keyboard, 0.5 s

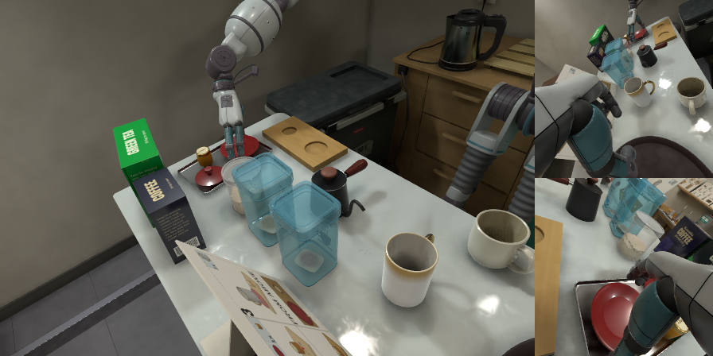R -164 587 855, 1 100 -6, 2 -6 -100, 119, tips 22 -23 146, 30 139 148, 6 139 149. L 356 353 185, 1 100 -1, 83 -1 -56, 35, tips 23 -20 140, 23 -96 141, 8 -54 93. Base. Camera 618, -9 65 76, 99 14 0

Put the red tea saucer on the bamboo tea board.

R> a1 f3
